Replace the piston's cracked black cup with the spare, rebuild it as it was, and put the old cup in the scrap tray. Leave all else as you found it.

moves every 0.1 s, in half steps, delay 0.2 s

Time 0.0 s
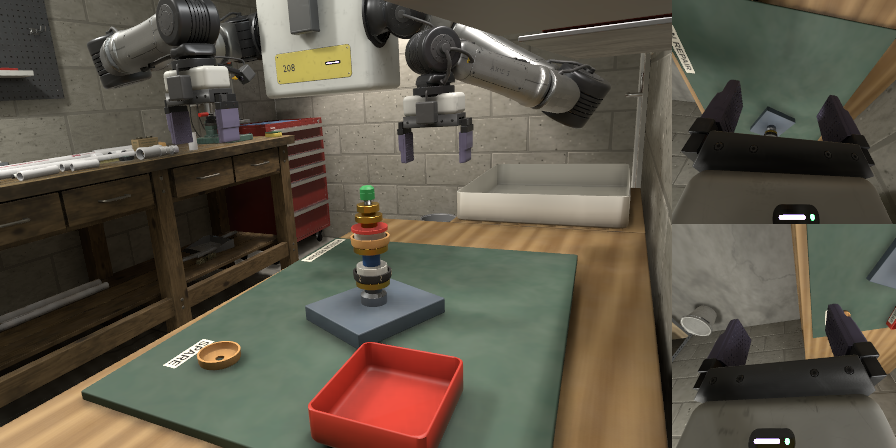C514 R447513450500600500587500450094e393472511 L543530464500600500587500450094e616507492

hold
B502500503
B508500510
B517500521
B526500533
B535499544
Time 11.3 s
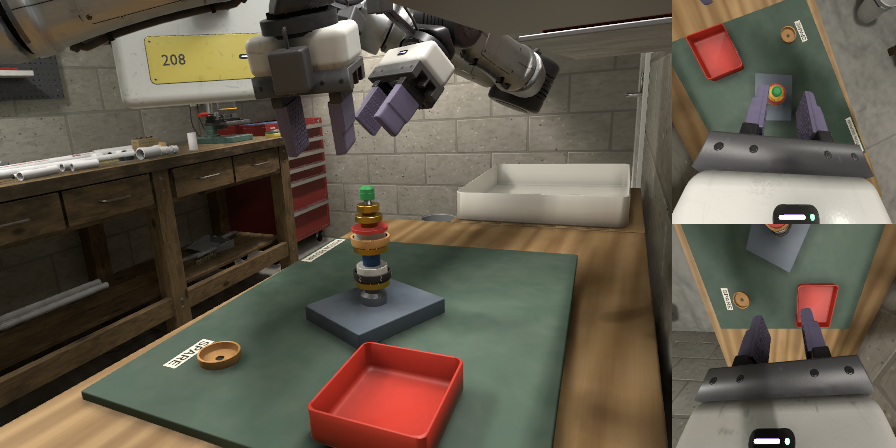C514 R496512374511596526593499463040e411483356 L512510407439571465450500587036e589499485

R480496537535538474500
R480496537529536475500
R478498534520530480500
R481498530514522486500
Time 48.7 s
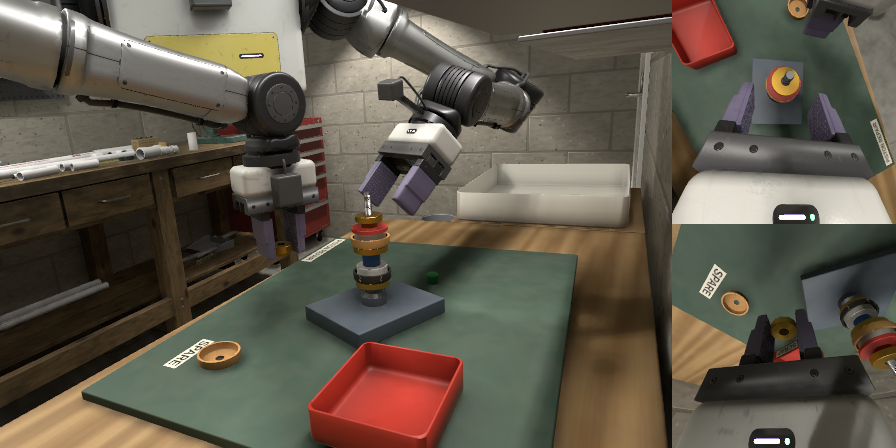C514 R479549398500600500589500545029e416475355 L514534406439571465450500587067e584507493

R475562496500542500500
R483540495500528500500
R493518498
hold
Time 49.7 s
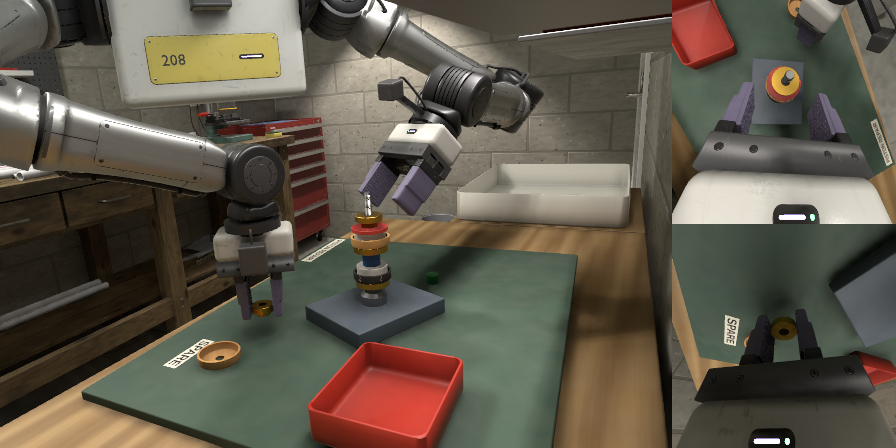C514 R472566397500600500600500509029e407489357 L514535406439571465450500587067e584507493

R500528500 L459534476500500500489
R500524500 L468536482
R500516500500500500511 L482530492500500500476
L495518498
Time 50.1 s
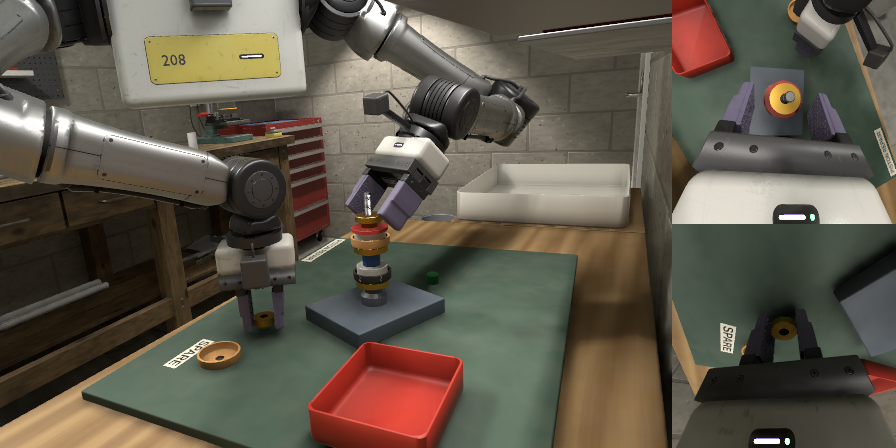C514 R472571397500600500600500509029e408492358 L508539403438570465450500587067e580514488

hold
hold
hold
hold
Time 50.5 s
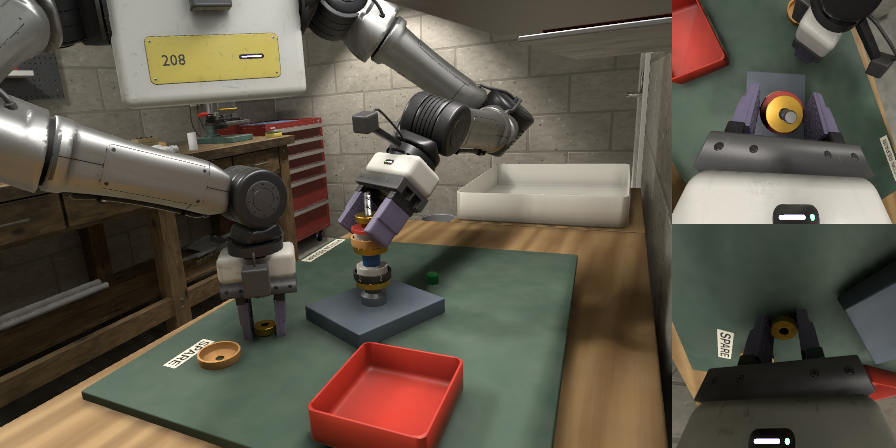C514 R472573397499600500600500509036e408494359 L506543401438570465450500587051e578517487

R500498500 L500498500
R500486500 L500486500500500500504
R502472499500502500500 L500468500
R508452499504508501500 L502440499
R516440503513514500522 L502420499
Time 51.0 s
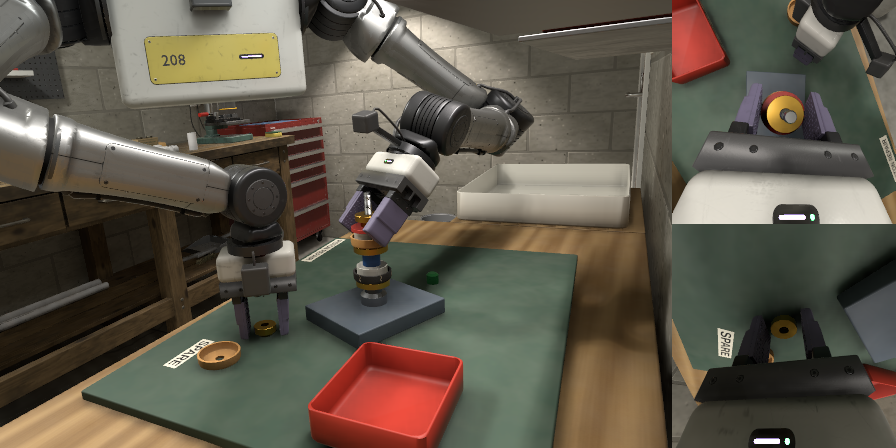C514 R472572397500600500600500509040e408493359 L506543402438570465450500587050e578517487

R529440504523526498500 L502410499
R543450506532538499500 L504414501
R551454507537546497500 L520436508
R556452507540548492500 L544462516
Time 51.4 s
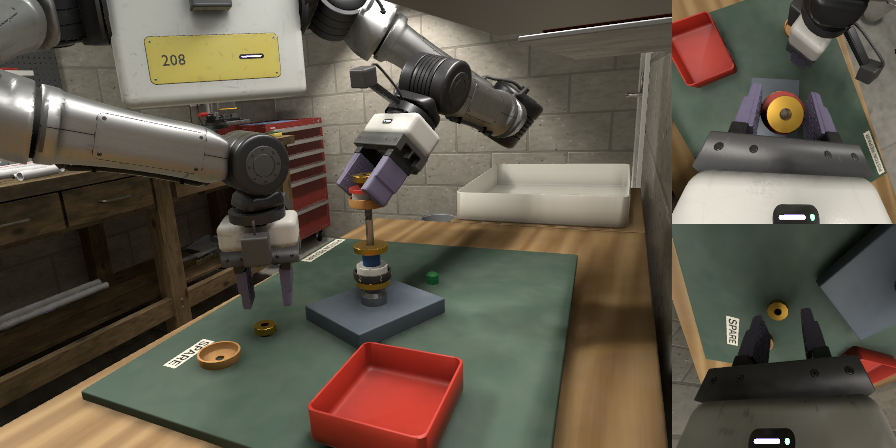C514 R476560397501599511600499495040e406489357 L506526401439571465450500587050e582511481

R555452505538550488500 L569496526
R557454505537550484500 L586522532
R559452504536550481500 L588548532
R558452502535548479500 L581568528
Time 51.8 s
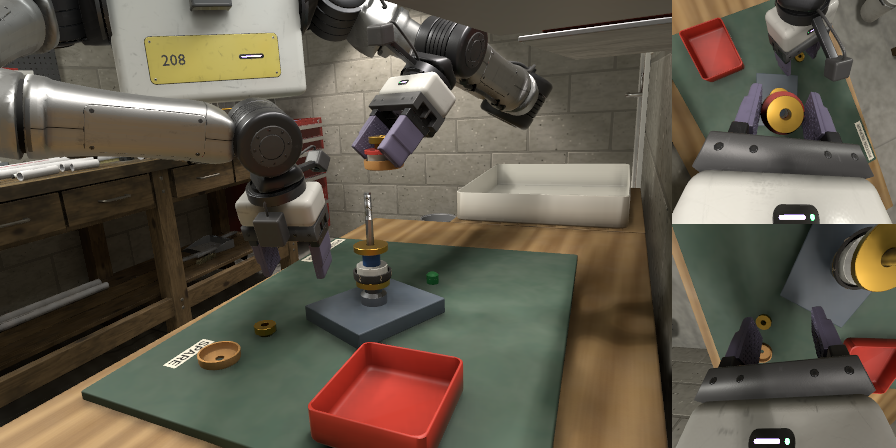C514 R486551399512594533594500465062e405491357 L514519404438571465450500587050e586504487

R556454501532546478500 L564586524
R549460501528542477500e482522509 L554594521
R537470501518532480500 L549598518
R523480498510520488500 L549596518
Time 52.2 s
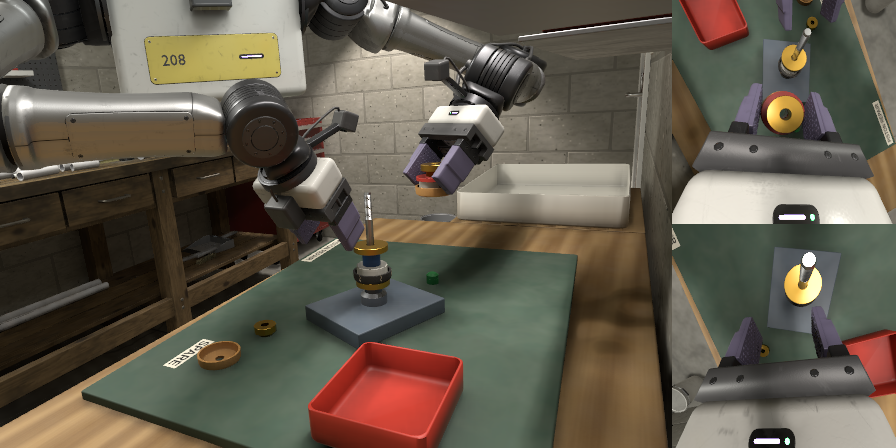C514 R498541399539580546576500435062e401497359 L531532410438570465450500587050e590495502

R513490500506510493500 L549594516
L544586516
L532566512
L520542508
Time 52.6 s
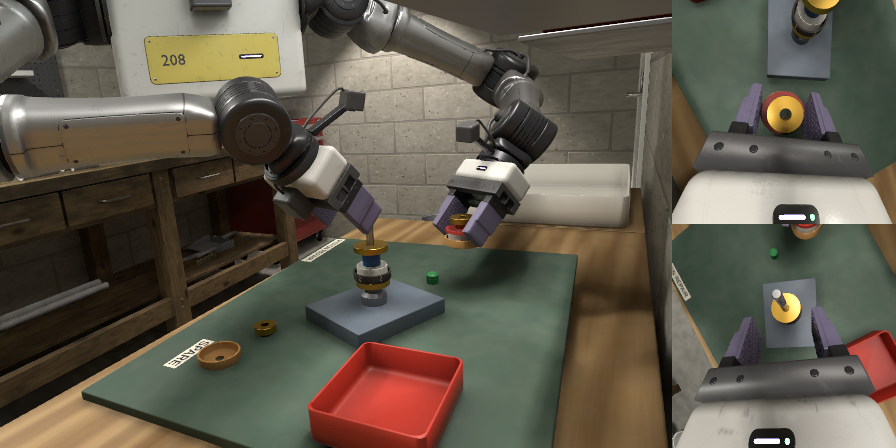C514 R504536399554571546564500424062e399499360 L541552414438570465450500587050e587498507

L510520505
hold
hold
hold
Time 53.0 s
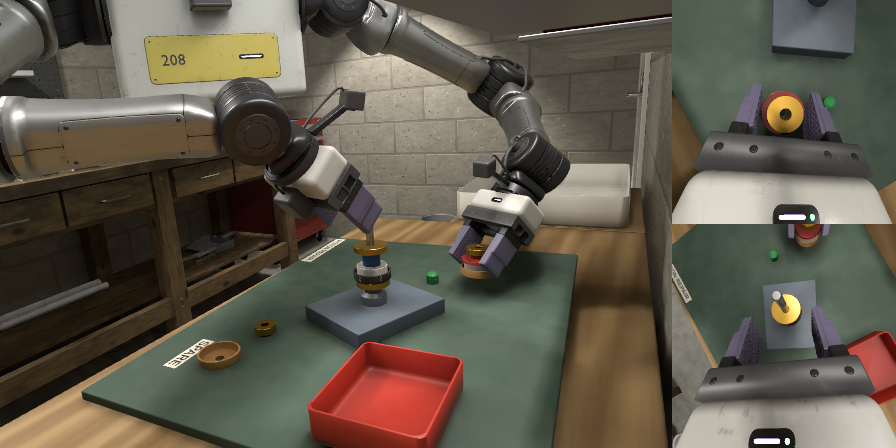C514 R504536399554571546564500423062e399499361 L546562416438570465450500587050e586501508

L501498497
R502502499 L502500499
R509508507 L500510500
R519514517 L500522500
R531526527 L500530500
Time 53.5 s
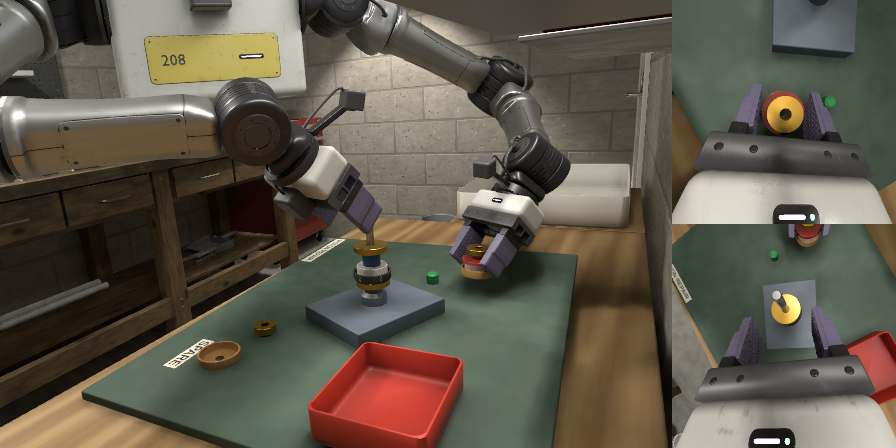C514 R504536399554571546564500423062e399499361 L546562416438571465450500587050e586501508

R536534529499500498489 L502530499
R529534526 L503524501
R516528513 L500516500
R505518502
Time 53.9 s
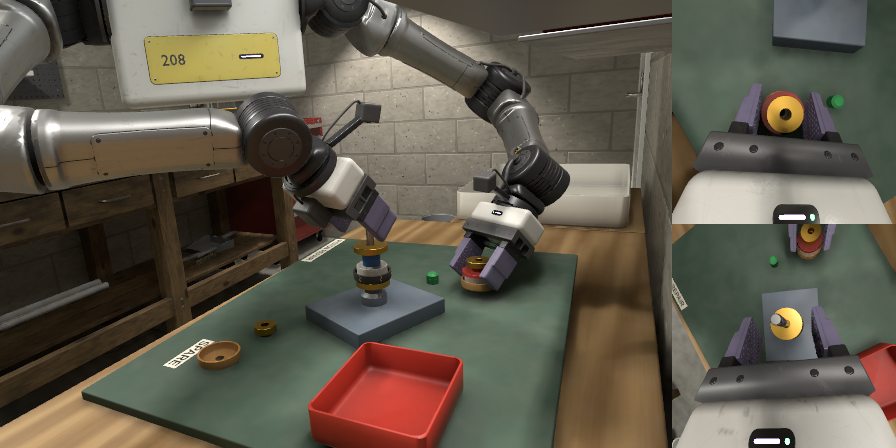C514 R509541404554570546564500424062e405503363 L546568416438570465450500587050e584504507

hold
hold
R500500500498500501486 L500500500500500500511
hold
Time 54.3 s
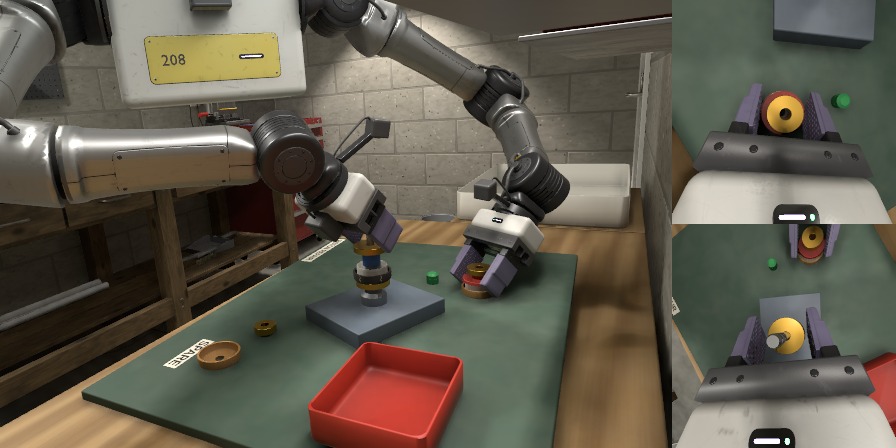C514 R511545405554570546564500424051e407505365 L546570416438570465450500587050e583506507

R500498500500500500500
hold
hold
hold
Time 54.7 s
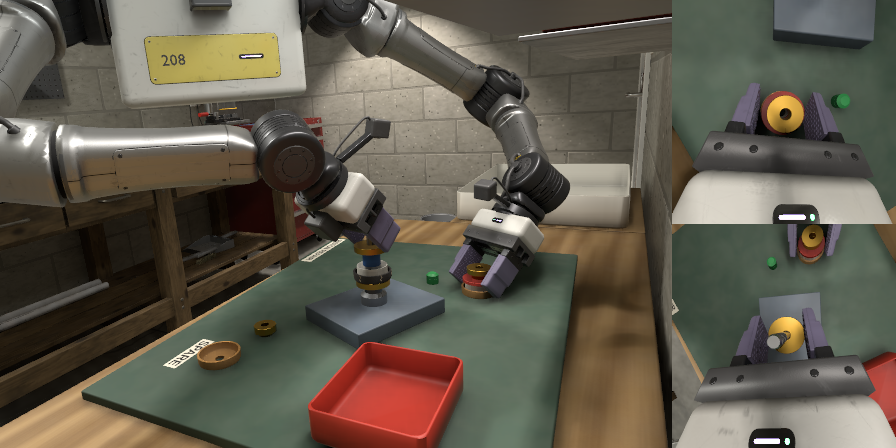C514 R511545405554571545564500424043e407505364 L546570416438570465450500587059e583506507

R500498500 L500498500
R500486500 L500486500
R500468500 L502468499
R502442499 L502440499
R502420499 L492418496500500500496
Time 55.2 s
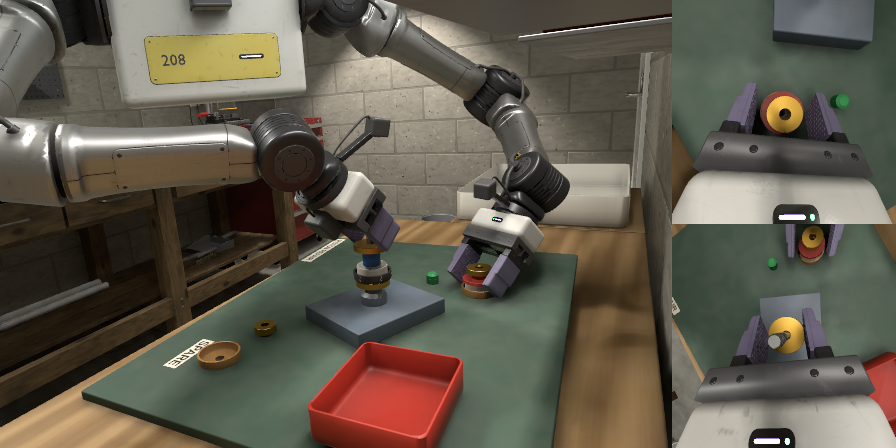C514 R511544405554571546564500423043e407505364 L546569416438570465450500587061e583505507

R502408499 L467422491
R499410498 L440436481
R491426486 L415450476500500500500
R481450471 L404454471
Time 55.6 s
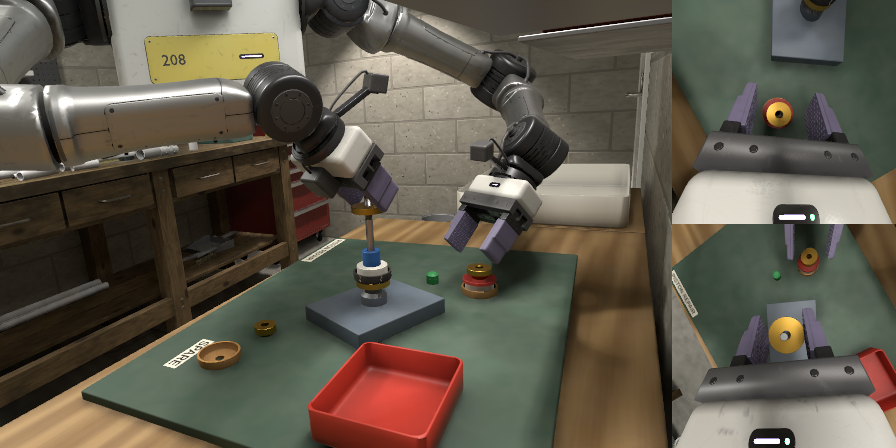C514 R511530405554571545564500424043e408498361 L543555415439571465450500587057e587498508

R464482447 L402456470
R449512431 L409460472
R445542424 L430470479
R451564431 L455482487
